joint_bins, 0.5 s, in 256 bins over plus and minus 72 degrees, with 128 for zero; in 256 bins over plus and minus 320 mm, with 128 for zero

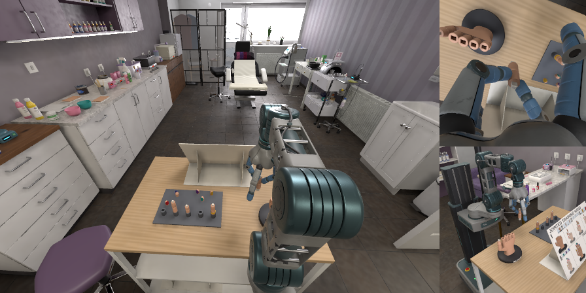R joints -20 19 -13 110 -3 82 -61, 482 70 276, 0 1 -100, 41 91 1, 12, tips 0 -15 155, 98 0 156, 0 16 156, -98 0 155. Torso joints 525. Base. Camera 27 173 753, 80 9 -59, 11 -99 0

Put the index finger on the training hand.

152 135 132 131 129 120 97 0 128 128 128 128 128 128 128 128 128 128 128 128 128 128 128 128
